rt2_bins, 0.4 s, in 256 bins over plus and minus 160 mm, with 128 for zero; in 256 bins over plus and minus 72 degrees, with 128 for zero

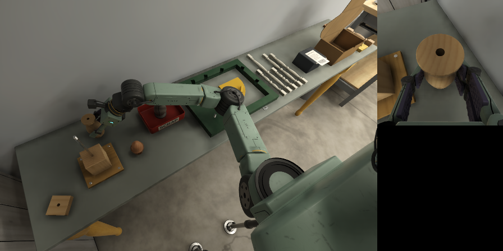R 732 362 57, 23 66 -71, 94 -33 0, 53. Base. Camera 258 264 690, 43 -31 -85, -48 -87 8

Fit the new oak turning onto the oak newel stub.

0 111 132 192 128 128 126 164 128 128 128
